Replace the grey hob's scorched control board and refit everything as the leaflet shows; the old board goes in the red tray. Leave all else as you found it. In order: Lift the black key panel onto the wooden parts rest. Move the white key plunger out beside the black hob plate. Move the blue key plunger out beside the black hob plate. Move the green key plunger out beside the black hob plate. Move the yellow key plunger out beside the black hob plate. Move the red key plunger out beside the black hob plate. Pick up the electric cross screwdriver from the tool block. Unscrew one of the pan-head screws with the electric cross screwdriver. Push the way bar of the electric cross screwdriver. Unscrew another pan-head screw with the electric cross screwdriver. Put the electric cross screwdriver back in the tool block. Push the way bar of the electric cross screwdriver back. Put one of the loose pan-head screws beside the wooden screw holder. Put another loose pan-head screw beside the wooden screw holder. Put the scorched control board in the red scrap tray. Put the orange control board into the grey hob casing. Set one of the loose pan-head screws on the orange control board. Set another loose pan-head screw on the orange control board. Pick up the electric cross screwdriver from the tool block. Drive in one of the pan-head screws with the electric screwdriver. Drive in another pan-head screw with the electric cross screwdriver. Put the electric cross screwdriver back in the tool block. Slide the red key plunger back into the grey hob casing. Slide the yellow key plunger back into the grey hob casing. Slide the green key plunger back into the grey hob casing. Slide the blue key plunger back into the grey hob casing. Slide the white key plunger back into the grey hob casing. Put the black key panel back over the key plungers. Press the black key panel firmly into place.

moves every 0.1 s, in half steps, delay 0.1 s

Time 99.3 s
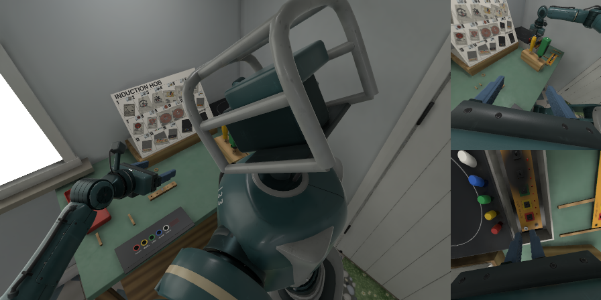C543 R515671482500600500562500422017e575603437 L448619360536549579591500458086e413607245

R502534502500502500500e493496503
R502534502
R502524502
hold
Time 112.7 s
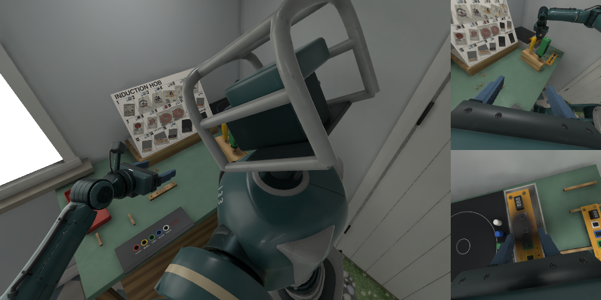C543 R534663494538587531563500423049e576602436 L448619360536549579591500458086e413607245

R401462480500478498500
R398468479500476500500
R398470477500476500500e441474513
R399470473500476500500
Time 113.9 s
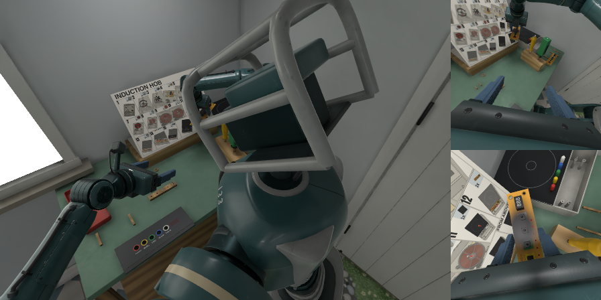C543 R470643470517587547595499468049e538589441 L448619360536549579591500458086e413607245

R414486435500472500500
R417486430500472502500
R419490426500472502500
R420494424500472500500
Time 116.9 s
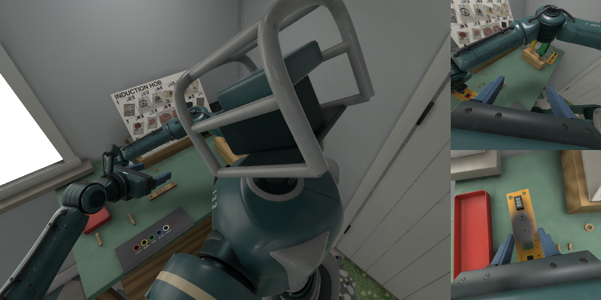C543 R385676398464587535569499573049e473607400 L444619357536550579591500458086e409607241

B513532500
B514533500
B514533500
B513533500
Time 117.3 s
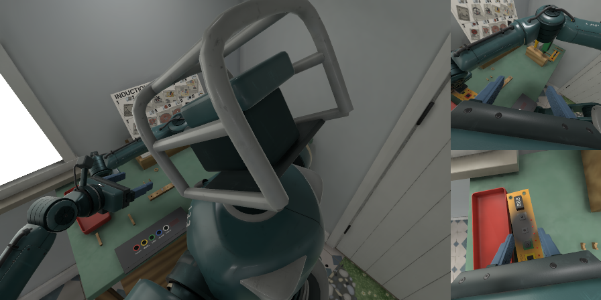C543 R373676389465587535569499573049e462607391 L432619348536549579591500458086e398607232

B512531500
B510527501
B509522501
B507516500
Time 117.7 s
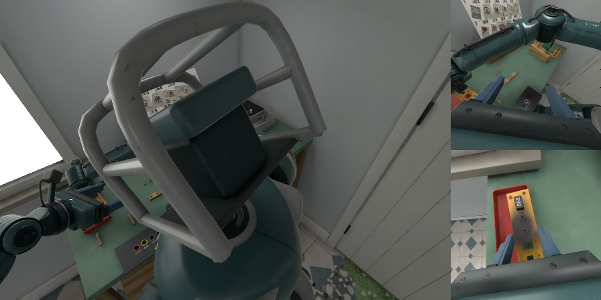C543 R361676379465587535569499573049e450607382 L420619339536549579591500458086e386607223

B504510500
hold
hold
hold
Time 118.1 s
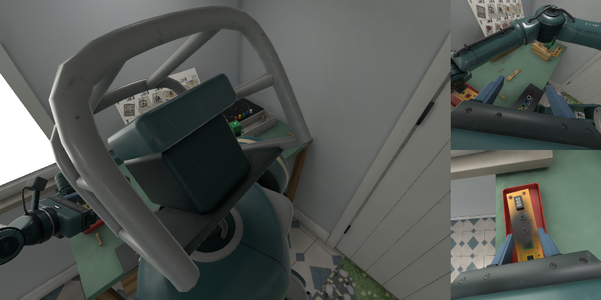C543 R357676376465587535568499573049e446607379 L416619335536549579591500458086e382607220

hold
hold
hold
R498514498500506500500
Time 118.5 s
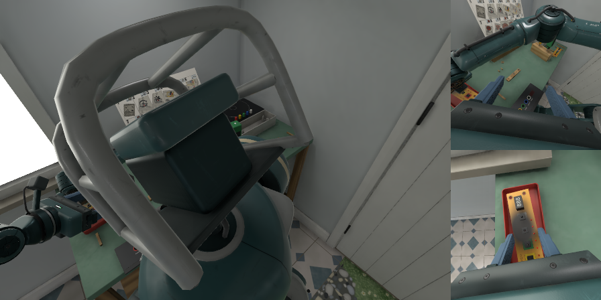C543 R357676376465587535568499573049e446607379 L416619336536549579591500458086e382607220

R494530499498512500500
R494538499498510500500
R496538499500506500500
R500536500
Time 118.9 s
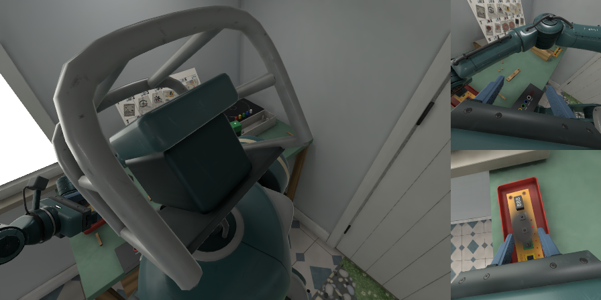C543 R356682376467587536573500568049e445611375 L416619336536549579591500458086e382607220

R500530500
R500518502
hold
hold
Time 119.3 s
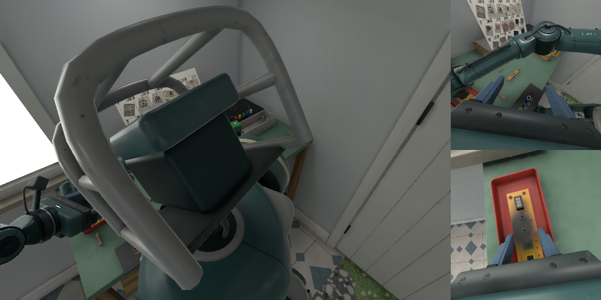C543 R356687376467587537573499568049e444615372 L416619336536549579591500458086e382607220

R500504500498500500510
R500504500498500500506
hold
hold
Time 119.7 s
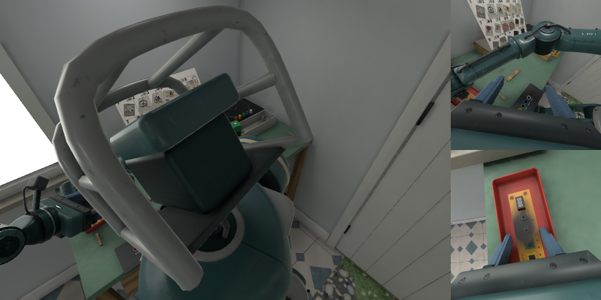C543 R356687376467587536573500568055e444616372 L416619336536549579591500458086e382607220

R502494500
R502476500
R502448500500504500500
R508422500498508500500e504446522
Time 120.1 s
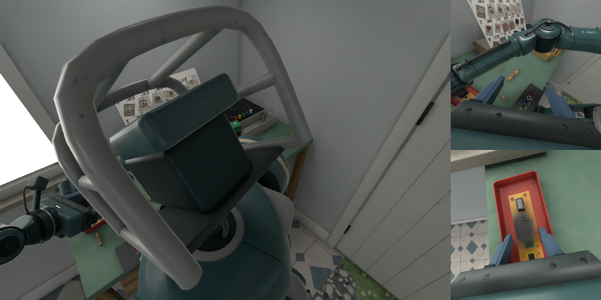C543 R356684376467587536574500568055e444614374 L416619336536549579591500458086e382607220

R529428501493520497500
R555458502488538492500
R571480500486550490500
R576480502484554491500
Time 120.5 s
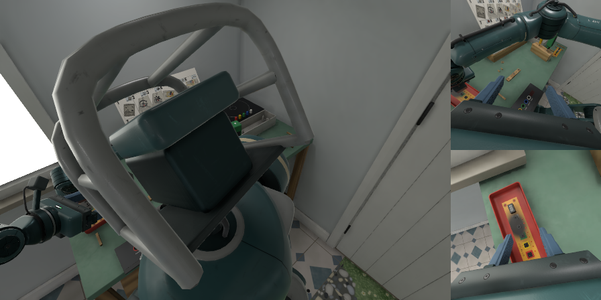C543 R365671376477590537586501551055e446605379 L416619336536549579591500458086e382607220

R578470501482556493500
R580460501482556493500e530472541 Le500500498
R582450503483554495500
R587440506483554497500
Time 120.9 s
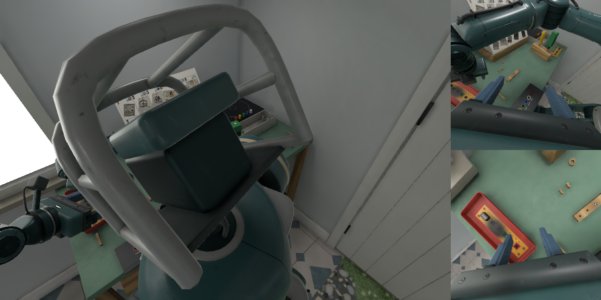C543 R382664376496595531599501512055e452600388 L416619336536549579591500458086e382607220

R589436507484550499500
R591438509484546499500
R594442512486542501500e574472555
R595446516488538502500e581472552
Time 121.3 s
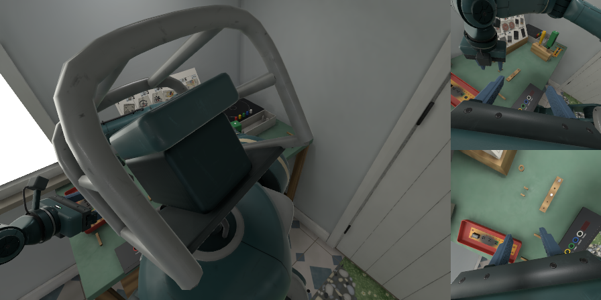C543 R402651378504598520597501476055e465594400 L416619336536549579591500458086e382607220

R599452520490534502500
R602460521490530502500
R602468523492526502500
R605474527492524502500
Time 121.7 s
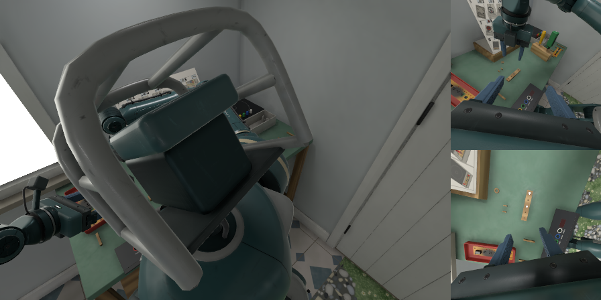C543 R423641383505599512588501453055e484590411 L416619336536549579591500458086e382607220

R605480529494522501500
R605488529494518501500
R606494531494516501500
R608498530496516501500
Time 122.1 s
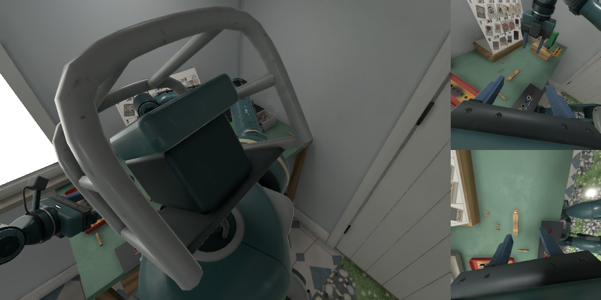C543 R446637389504600506580501440055e508592417 L416619336536549579591500458086e382607220

R608504530498514500500
R606508533498512502500
R604512533496512501500
R604516533496510501500
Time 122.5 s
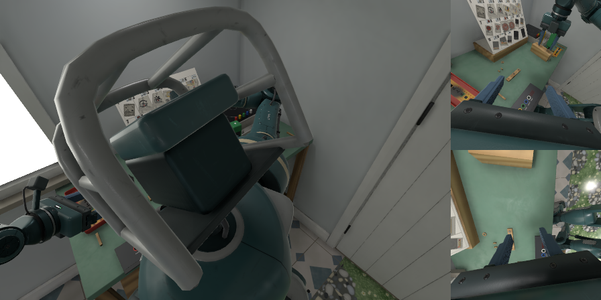C543 R467637395503600504574501433055e536597415 L416619336536549579591500458086e382607220

R604518533498510500500
R606520533500510500500e608542426
R604522533500508500500
R600526532498506500500e589522412
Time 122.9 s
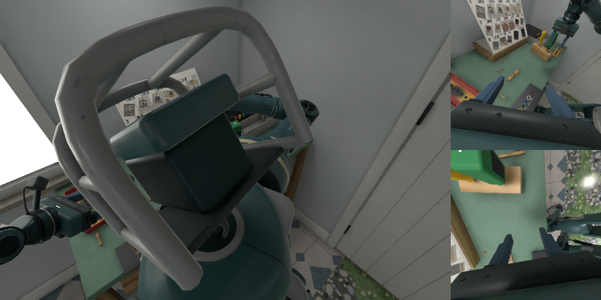C543 R492642403501600502568500427055e562606401 L416619336536549579591500458086e382607220

R602528533498506500500e587492400
R602528533500506500500e571470401
R601528536502506500500
R600528534500506500500
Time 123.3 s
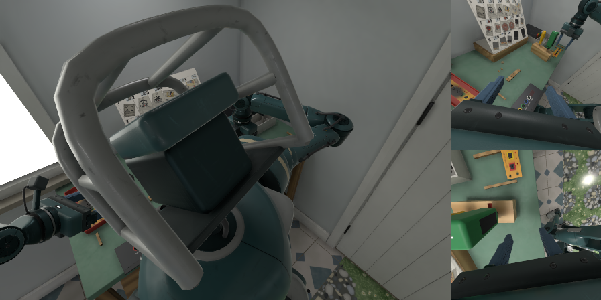C543 R515648410501600500565500424055e580606380 L416619336536549579591500458086e382607220

R587524528500506500500
R567518522
R539512513500502500500
R515506505
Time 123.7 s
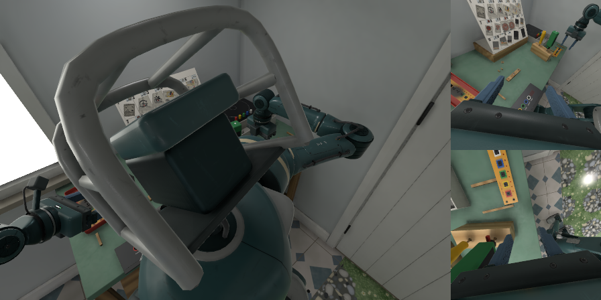C543 R532653415500600500562500422055e587605365 L416619336536549579591500458086e382607220

R504500501
hold
hold
B499498500
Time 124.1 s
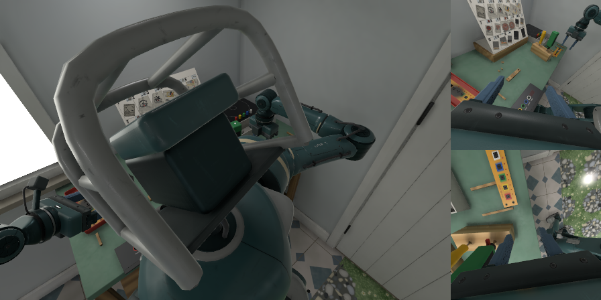C543 R533653416500600500562500422055e588605364 L416619336536549579591500458086e382607220

B497494500
B495487500
B493481499
B490475499
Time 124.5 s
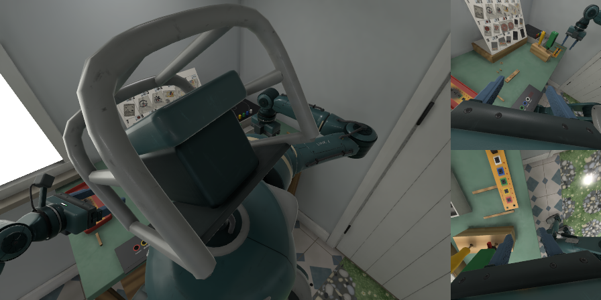C543 R536653418500600500562500422055e590605366 L419619338536549579591500458086e385607221

B488471499
B487468500
B487466499
B487466499
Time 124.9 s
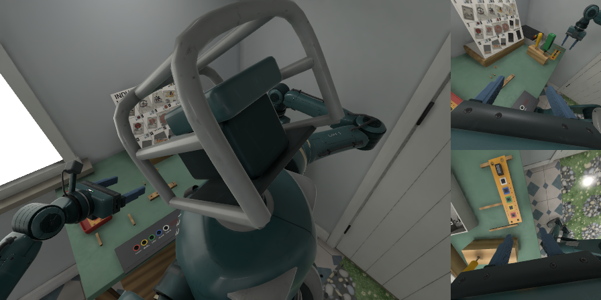C543 R547653427500600500562500421055e600605374 L431619347537549579591500458086e395607230

B487467499
B488470500
B489474500
B491478499
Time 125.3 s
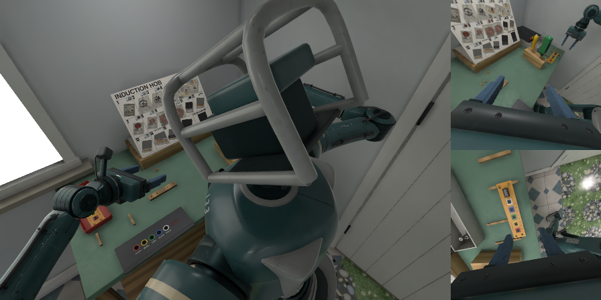C543 R559653436500600500562500421055e613605383 L443619357537550579591500458086e407607240

B493484499
B496490500
hold
hold
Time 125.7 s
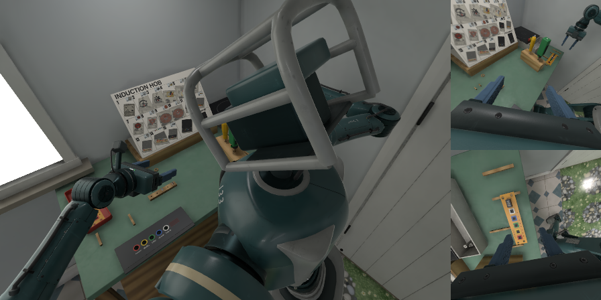C543 R565653440500600500562500421055e619605388 L448619361537550579591500458086e413607245

hold
hold
hold
R497516505500500500505
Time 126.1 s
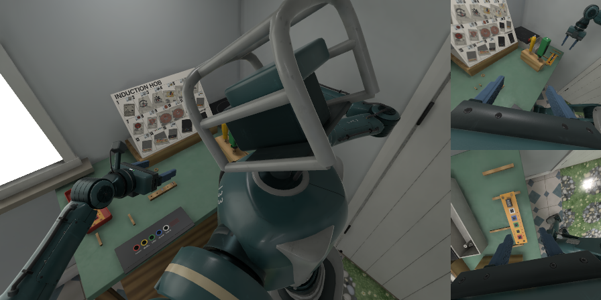C543 R565653440500600500562500421055e619605388 L448619361537549579591500458086e413607245

R490534510
R485556515
R479574520502500502500e489510527
R476584525e486516533
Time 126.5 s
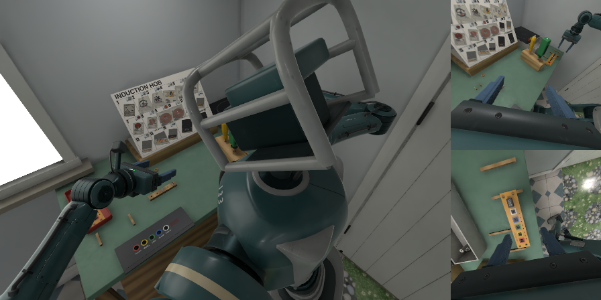C543 R562663443500600500562500421060e618605391 L448619361537549579591500458086e413607245

R476584525e485510538
R481574520e486506533
R486562513e487508527
R491550508
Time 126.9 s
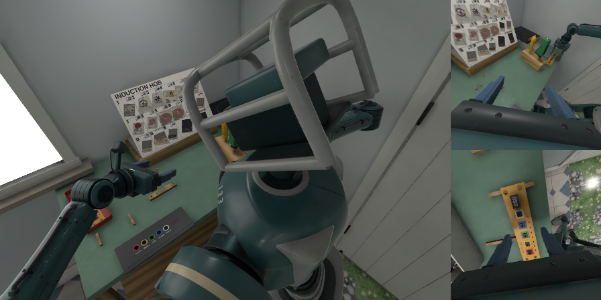C543 R558680447499600501562501421060e615608399 L448619361537549579591500458086e413607245

R496540503
R500528502
R500518500
R500510500
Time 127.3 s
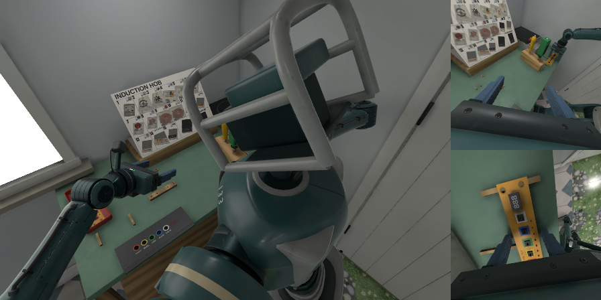C543 R557688448499600501562501421060e613608402 L448619361537549579591500458086e413607245

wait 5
R500500498
hold
hold
hold
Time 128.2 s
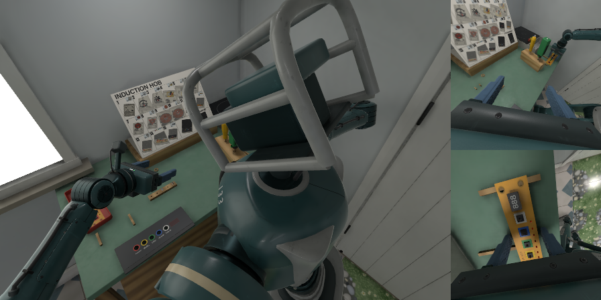C543 R557689448499600501562501421060e613608403 L448619361537549579591500458086e413607245

R500500500500500500460
R500500500500500500460
R500500500500500500460
R500500500500500500490
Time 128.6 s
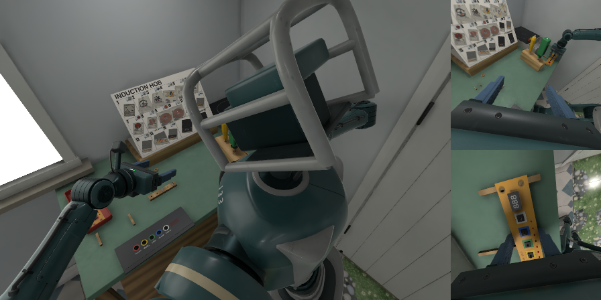C543 R557689448499600501562501421049e613608403 L448619361537549579591500458086e413607245

R500500500500500500490
R500500500500500500490
R500492500
R500478500
R500456500e508500486
R500432498e507500484
